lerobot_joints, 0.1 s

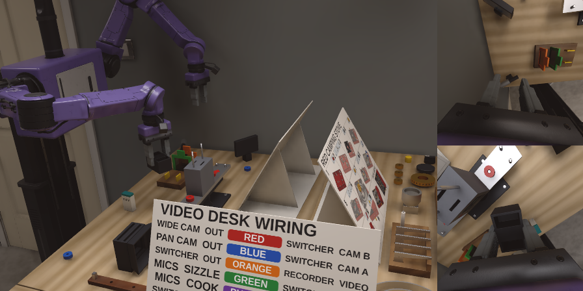R joints 95 36 81 103 -56 -101 -52, 479 -100 193, -1 0 -100, -51 -86 0, 47. L joints 164 21 -7 118 140 53 -25, 430 340 252, 0 0 -100, -29 -96 0, 39. Torso joints 808. Base. Camera 1196 -1230 755, -38 85 -37, 92 38 -8
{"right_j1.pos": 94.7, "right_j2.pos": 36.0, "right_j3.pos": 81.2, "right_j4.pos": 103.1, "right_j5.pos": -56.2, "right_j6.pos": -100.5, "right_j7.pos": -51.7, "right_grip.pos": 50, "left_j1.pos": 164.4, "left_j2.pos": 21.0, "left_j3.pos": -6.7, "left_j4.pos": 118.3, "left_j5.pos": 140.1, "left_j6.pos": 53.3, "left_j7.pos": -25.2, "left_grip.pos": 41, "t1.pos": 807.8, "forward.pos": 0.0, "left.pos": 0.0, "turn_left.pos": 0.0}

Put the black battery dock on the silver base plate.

{"right_j1.pos": 90.2, "right_j2.pos": 37.3, "right_j3.pos": 85.9, "right_j4.pos": 92.6, "right_j5.pos": -57.7, "right_j6.pos": -103.6, "right_j7.pos": -76.1, "right_grip.pos": 40, "left_j1.pos": 164.0, "left_j2.pos": 21.1, "left_j3.pos": -6.7, "left_j4.pos": 118.4, "left_j5.pos": 140.1, "left_j6.pos": 52.8, "left_j7.pos": -24.9, "left_grip.pos": 41, "t1.pos": 810.5, "forward.pos": 0.0, "left.pos": 0.0, "turn_left.pos": 0.0}
